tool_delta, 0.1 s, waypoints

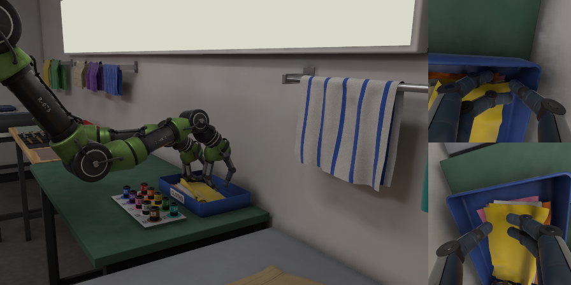R 22 409 1242, 9 99 5, -89 11 -44, 20, tips 0 -19 146, 12 18 147, -12 18 147. L -60 460 1454, 20 96 21, 81 -28 51, 8, tips 0 22 146, 12 -18 147, -12 11 130. Base. Camera 487, 0 21 98, 100 0 0

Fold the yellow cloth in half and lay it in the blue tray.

R500501500500500500501t500500500i500499500m500500499 L500500499500500500507t500497500i500500501m500474514 B500500500
